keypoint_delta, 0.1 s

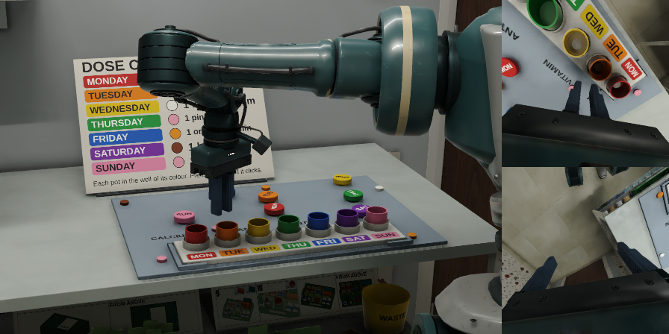R 583 402 1470, 0 100 0, -100 0 8, 110. L -49 565 1424, 0 100 0, -68 0 -74, 17. Base. Camera 641, 0 32 95, 100 -1 0

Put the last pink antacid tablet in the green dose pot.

R500500500 L491518533491500491509500511 B500500500
